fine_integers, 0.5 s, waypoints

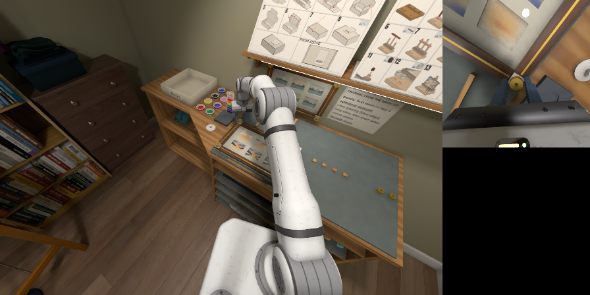R 709 281 885, 0 0 -100, -37 93 0, 31. Base. Camera -4 173 1526, 59 19 -78, 30 -95 0
70946,28099,88499,5856,-30825,20,3145,0,0,0

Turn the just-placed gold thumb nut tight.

70940,28122,88553,9383,-29941,16,1545,-24,-3,4
